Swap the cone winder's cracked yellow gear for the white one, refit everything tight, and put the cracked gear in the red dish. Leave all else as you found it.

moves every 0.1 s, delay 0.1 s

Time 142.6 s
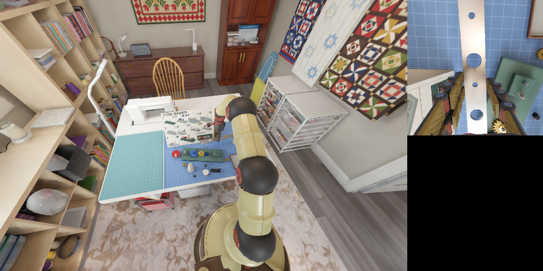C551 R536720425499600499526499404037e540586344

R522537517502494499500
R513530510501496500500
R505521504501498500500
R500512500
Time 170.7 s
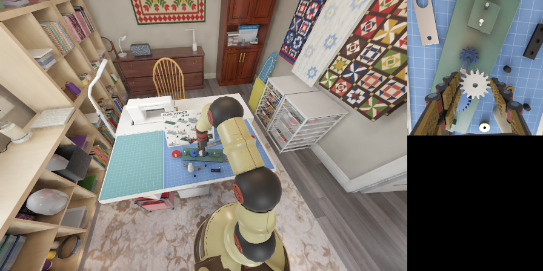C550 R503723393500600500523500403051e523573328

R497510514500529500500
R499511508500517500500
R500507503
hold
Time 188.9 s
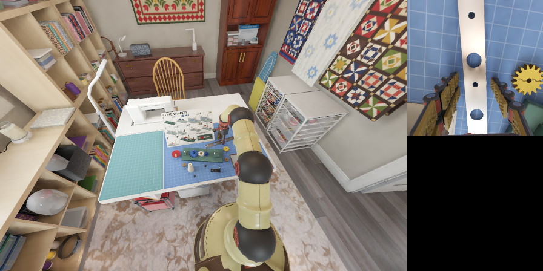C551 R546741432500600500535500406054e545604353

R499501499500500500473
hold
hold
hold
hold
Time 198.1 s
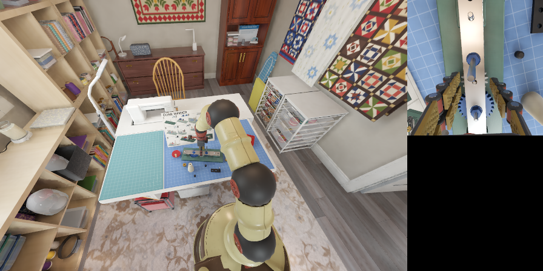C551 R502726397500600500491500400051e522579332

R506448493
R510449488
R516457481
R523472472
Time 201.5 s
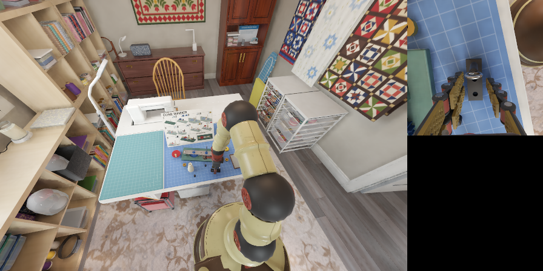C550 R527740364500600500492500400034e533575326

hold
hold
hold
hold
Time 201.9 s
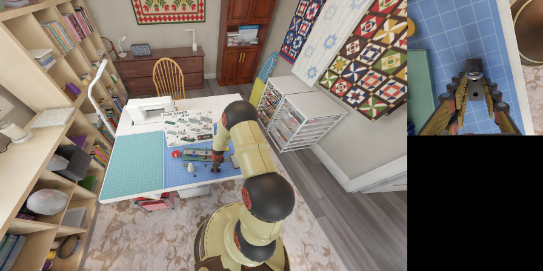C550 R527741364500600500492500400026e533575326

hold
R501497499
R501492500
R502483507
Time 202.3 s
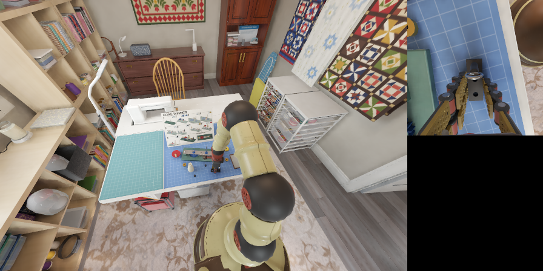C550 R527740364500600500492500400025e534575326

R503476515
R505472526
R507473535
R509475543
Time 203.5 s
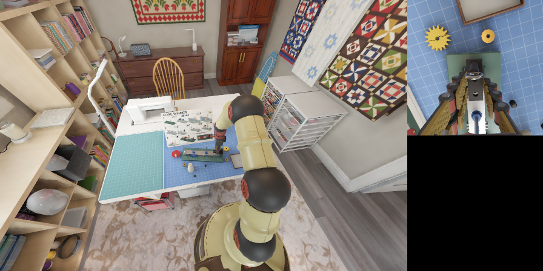C551 R533723395500600500491500400025e539573330

hold
R500501499
hold
R499501499
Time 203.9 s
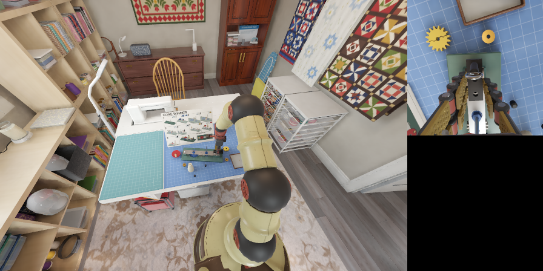C550 R534723395500600500491500400025e539573330

R499501499
hold
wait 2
R500501500
R500502500500499500500
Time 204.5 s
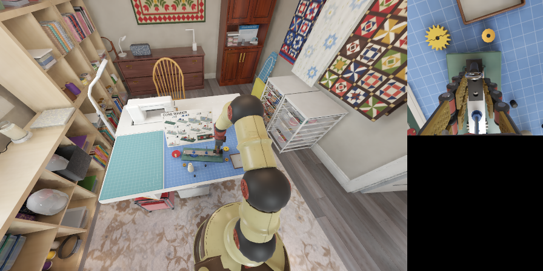C550 R533723395500600500491500400025e538573330

R500504500
R501506499
R501506499
R501505499
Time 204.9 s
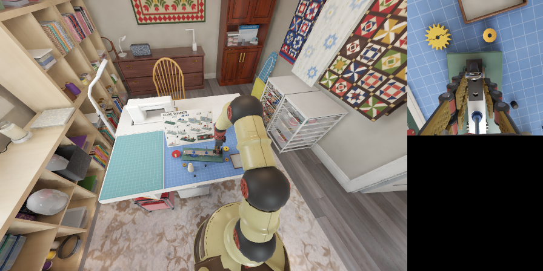C550 R533725396500600500492500400025e538574331

R500505499
R500506499
R500506499
R500505499
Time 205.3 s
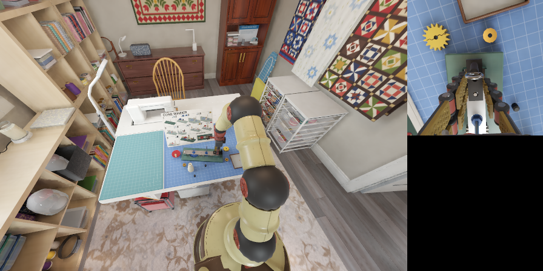C550 R533727396500600500492500400025e538575332

R500505499
R500505499
R501505499
R501504499
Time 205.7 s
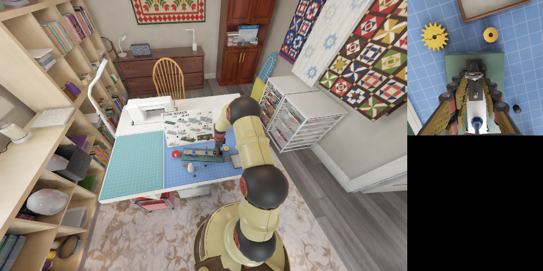C550 R533729396500600500492500400025e538577333

R500503499
R500504499
hold
hold
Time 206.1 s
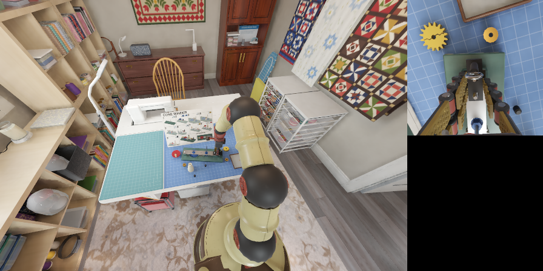C550 R533730396500600500492500400025e538577334

R500501499
hold
hold
hold
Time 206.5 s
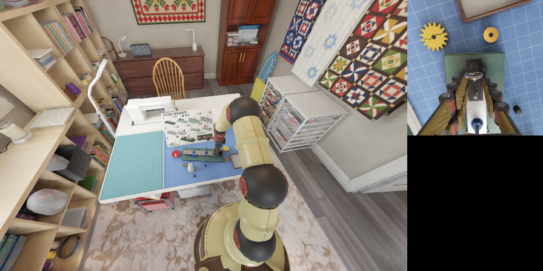C550 R533729396500600500492500400025e538577333

R500500499
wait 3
R501500499500500500515
R501500499500500500513
hold
hold
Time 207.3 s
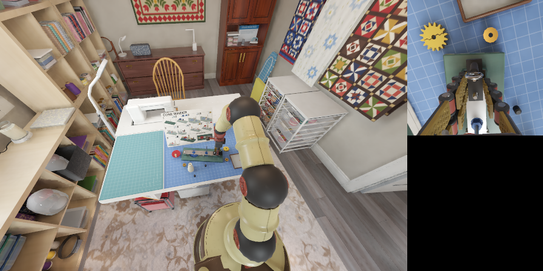C550 R533729395500600500492500400026e538577333

hold
hold
hold
R500499499
R500496499
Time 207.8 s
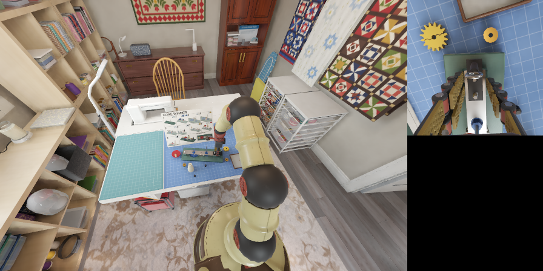C550 R533729395500600500492500400038e538577333

R500489499
R501481499500498500500
R503468498500490500500
R506459497500478500500
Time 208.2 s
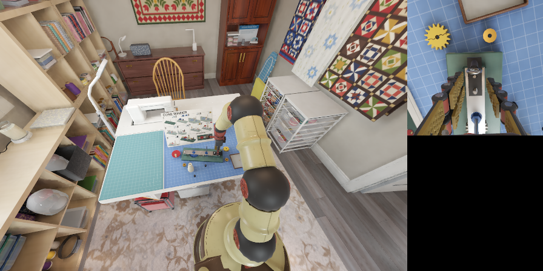C551 R533723395500600500495500400038e538574331

R508461496500464500500
R511471494499453500500
R512481494499447500500
R512488494499444500500
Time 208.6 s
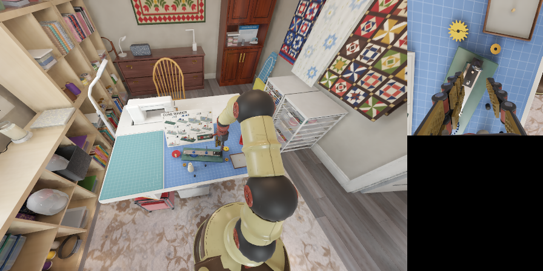C550 R537709394500600501547501412038e541564323

R513493494499442500500
R513497493499442500500
R513501493500442500500
R513504493500442500500
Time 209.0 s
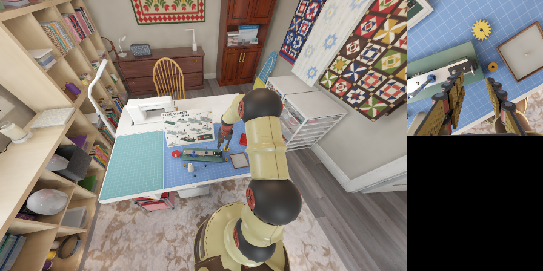C550 R542706391499600500596500473038e543562320

R513508493500442499500
R512512494500442499500
R512516494500443500500
R512520494500445500500
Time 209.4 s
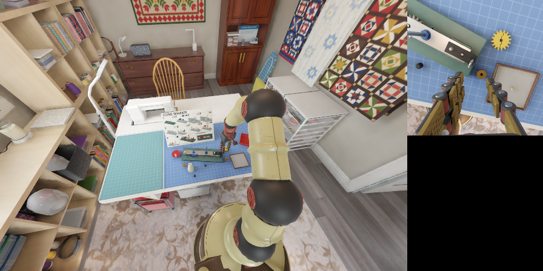C550 R547710389500600500585500552038e545562320

R511525493500448500500
R510532493500451500500
R508538495500459500500
R507541497501470500500
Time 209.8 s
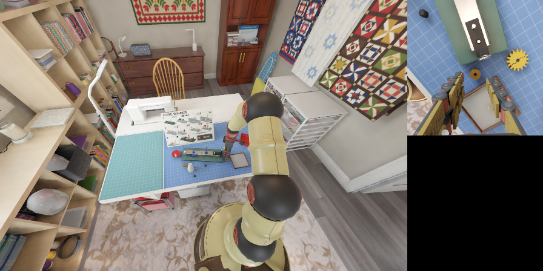C550 R551721387500600499530501596038e548567325

R504535497501482500500
R501525497501492500500
R500512499
hold
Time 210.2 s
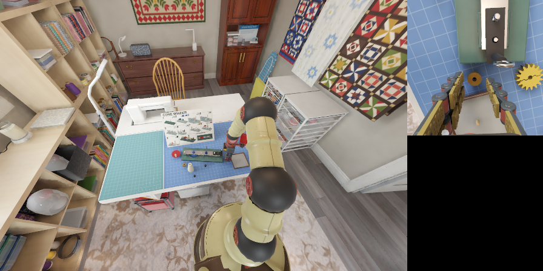C551 R552734386499600500507500600038e549576331

hold
hold
hold
R499502499
R499508498
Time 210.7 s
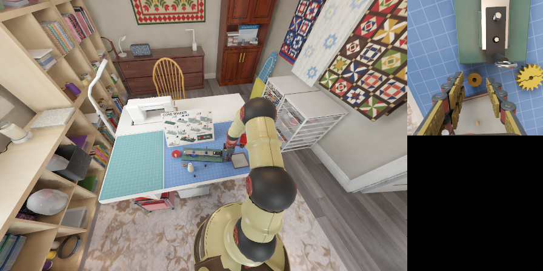C550 R553734386500600500507500600038e549577331

R500514498
R500516498
R500512499
R500507499
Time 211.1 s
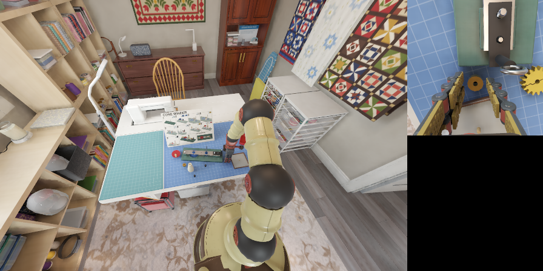C550 R552739386500600500508500600038e549580333

hold
hold
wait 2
R500500500500500500483
hold
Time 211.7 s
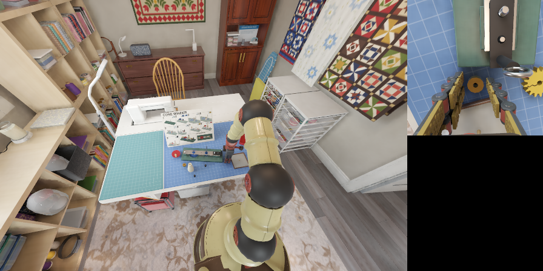C550 R552740386500600500508500600038e549581334

hold
hold
hold
hold
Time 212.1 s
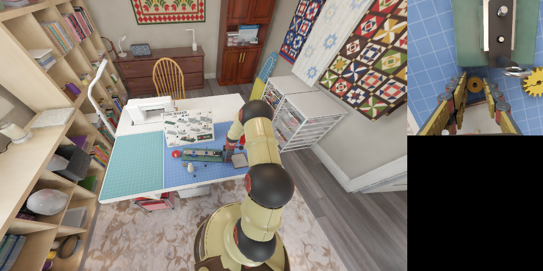C550 R553740386500600500508500600026e550581334

hold
R499500499500500500493
R499500499500500500504
R500497499
R500491499
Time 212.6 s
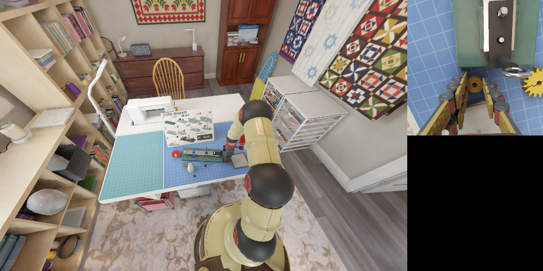C550 R552740386500600500508500600025e549581334

R500479499500499500500
R499468499500498500500
R497456501500495500500
R494450501500492500500
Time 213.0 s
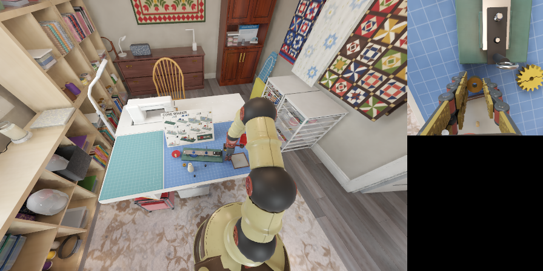C551 R552732386500600500506500600025e549575330

R490449504499486500500
R485452505499480500500
R480460507499472499500
R476469509499466500500
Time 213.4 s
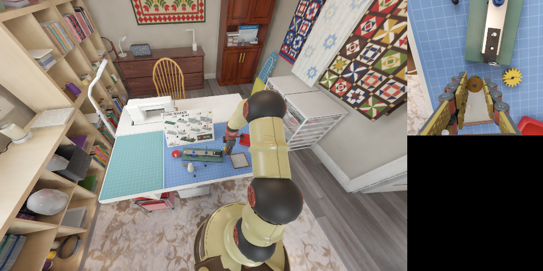C550 R549712388500600500488500599025e547563321

R472483510499461500500
R470494511500458501500
R471506511500457500500
R473513511500460501500
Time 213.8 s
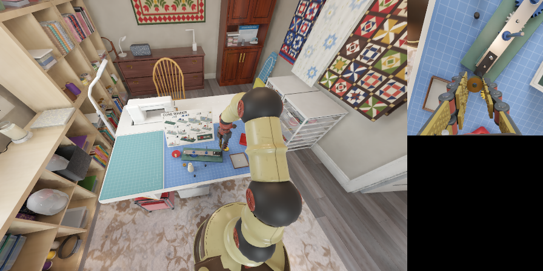C550 R538703392500600499439501579025e541560319

R478520507500468501500
R485523505501477501500
R493528502501488501500
R498531500
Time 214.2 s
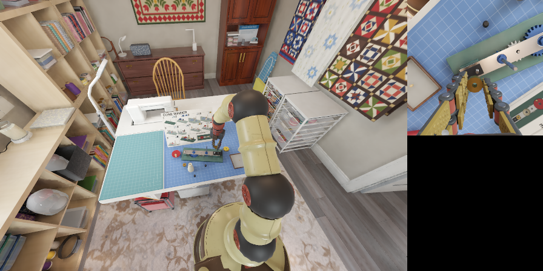C551 R529710396501600499410501543025e537566324

R501530498
R501523499501500500500
R501512499
hold
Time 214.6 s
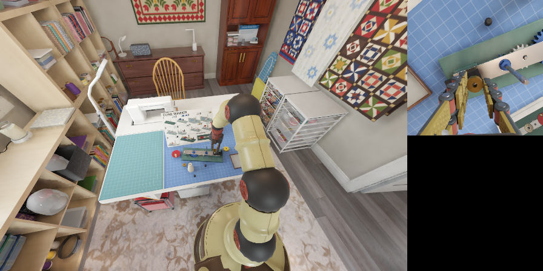C551 R528721396500600499408500539025e536572330

R500500499
hold
hold
R501501499
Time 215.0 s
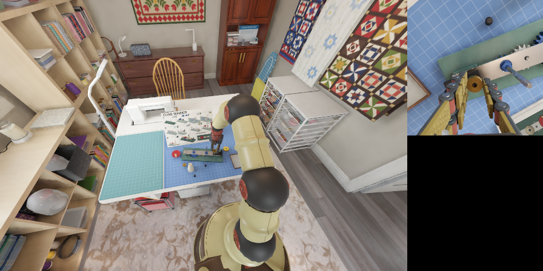C550 R528722396500600500408500539025e536573330

R501502499
R501504498
R500505499
R500505499
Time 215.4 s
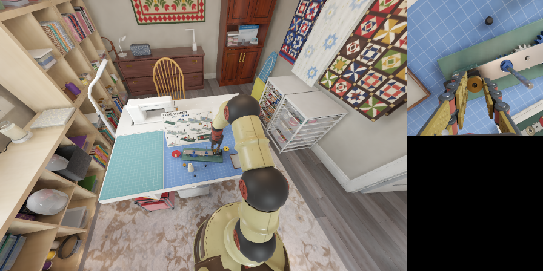C550 R528723396500600500408500539025e536573330

R500505499
R501504499
R501504499
R501503499
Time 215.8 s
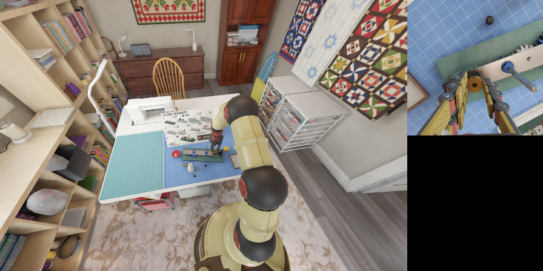C550 R528725396500600500408500539025e536574331

R500503499
R500500499
hold
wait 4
R500500499500521500500
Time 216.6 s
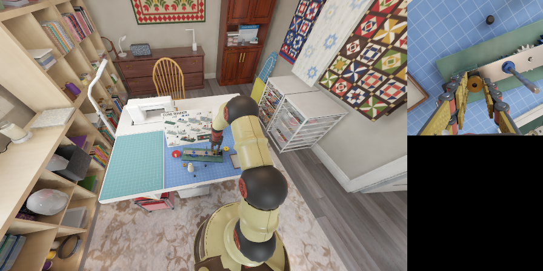C551 R528726396500600500408500539025e536575331

R500500499500543500500
R500500499500557500500
R501500499500561500500
R501500499500563500500
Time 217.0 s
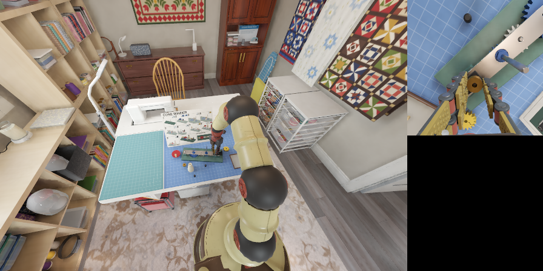C551 R528726396500600500437500578025e536575331

R501500499500563500500
R501500498500563500500
R501500498500563500500
R501500498500563499500
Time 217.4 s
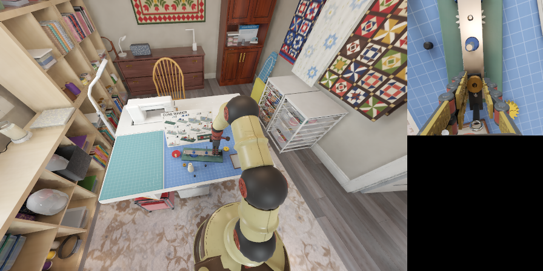C551 R528726396500600500521500598025e536575331

R500500498500563499500
R500500498500563500500
R500500498501563500500
R500500498501564500500
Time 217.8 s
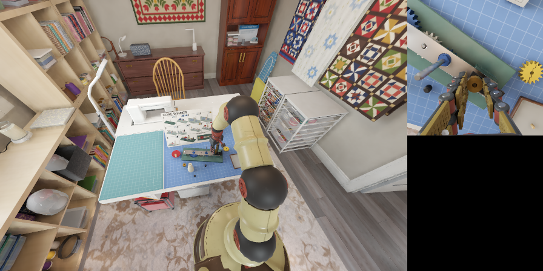C551 R528726396500600500589500545025e536575331

R500500498500564500500
R500500498500563500500
R500500498500563500500
R500500498500563500500
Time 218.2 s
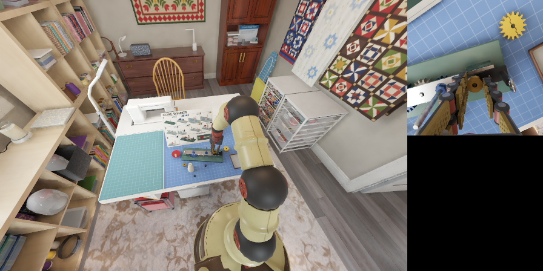C551 R529726396500600500591500458025e536575331

R499500498500563500500
R499500498500563500500
R499500498500563500500
R499500498500563500500
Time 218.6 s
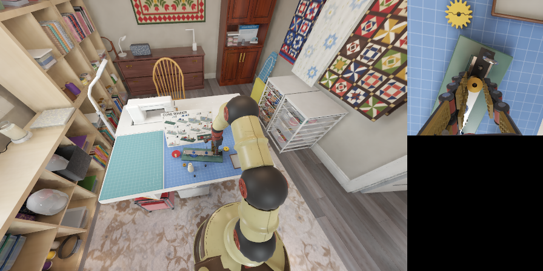C551 R528726395500600500524500403025e536575331

R499500499500563500500
R499500499500560500500
R499500499500553500500
R499500499500533500500
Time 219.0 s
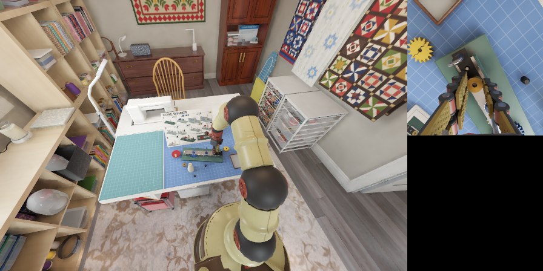C551 R528726396500600500441500419025e536575331

R500500499500513500500
hold
hold
R500500499500500500514
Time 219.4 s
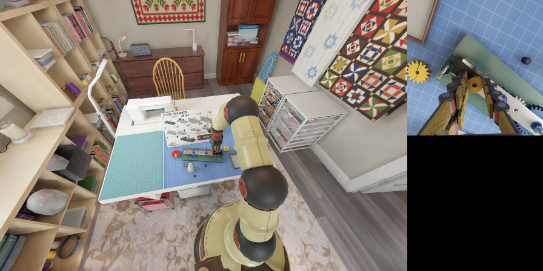C551 R528726396500600500420500440025e536575331

R500500499500500500510
hold
hold
R500501499
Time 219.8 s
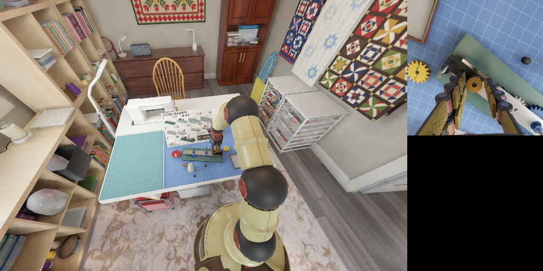C550 R528726396500600500420500440036e536575332

hold
hold
hold
R501500499500496500500
R501500499500479500500
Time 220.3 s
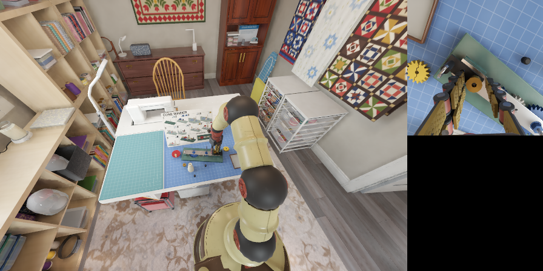C550 R528726396500600499420500440035e536575332

R501500499500459500500
R500500499500445500500
R500500499500439500500
R501501499500437500500
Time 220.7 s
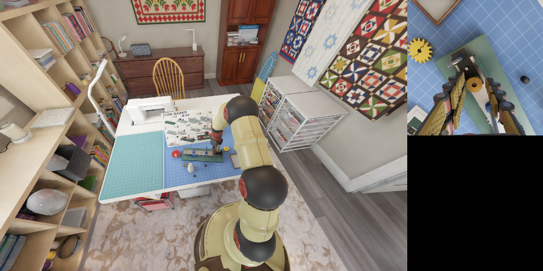C550 R528726396500600500458500409035e536575331

R501501499500437501500
R501501499500437501500
R501500500500437500500
R501500499500437500500
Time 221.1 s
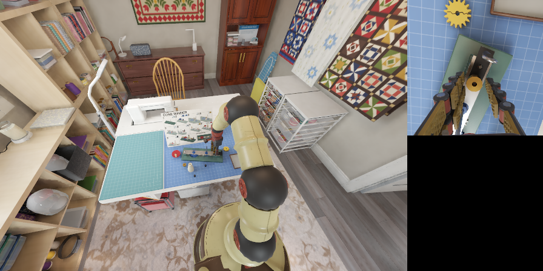C550 R528726396500600500544500410035e536575331

R501500499500437500500
R501500499500437500500
R501500500500437500500
R500500500500437500500
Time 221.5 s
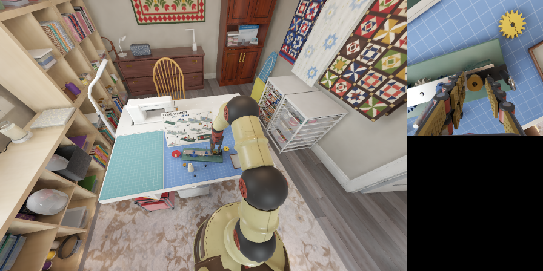C550 R528726396500600500598500478035e536575331

R500501500500437500500
R500501500500437500500
R500500499500437500500
R500500499500437500500
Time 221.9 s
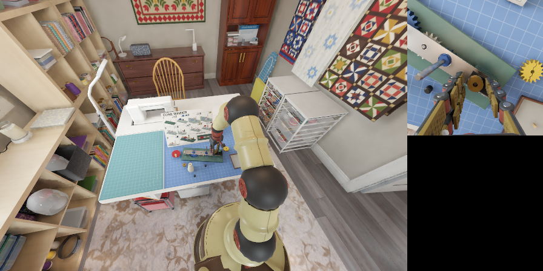C550 R528726396500600500578500562035e536575332

R500500499500436500500
R500501500500436500500
R500500500500437500500
R500500499500437500500
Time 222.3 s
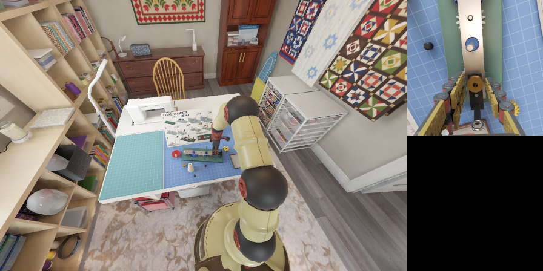C550 R528726396500600500500500600035e536575332

R500500498500438500500
R500501498500441500500
R500501499500447500500
R501500499500467500500
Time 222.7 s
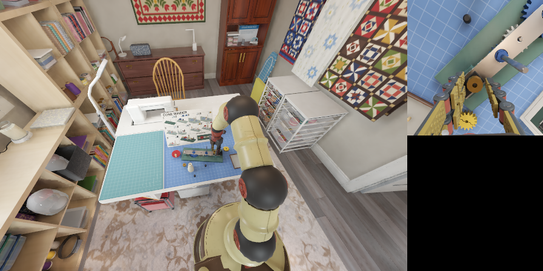C550 R528726396500600500424500564035e536575332

R501500499500487500500
hold
hold
hold
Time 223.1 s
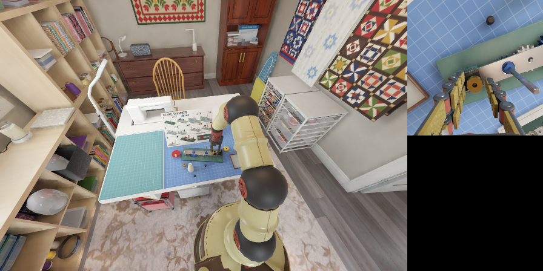C550 R528726396500600500408500539035e536575331

hold
hold
R501500499
hold
hold
hold
R500500500500500500486
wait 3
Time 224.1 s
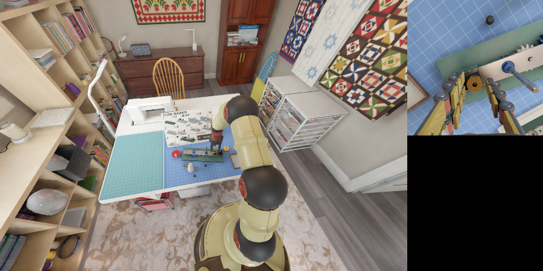C550 R528725396500600500408500539035e536575331

hold
hold
hold
R501501499500500500493
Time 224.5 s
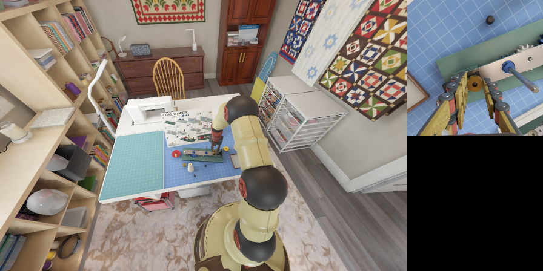C550 R528725396500600500408500539026e536575331

R501501499500511500504
R501501499500531500500
R501501499500549500500
R501501499501559500500
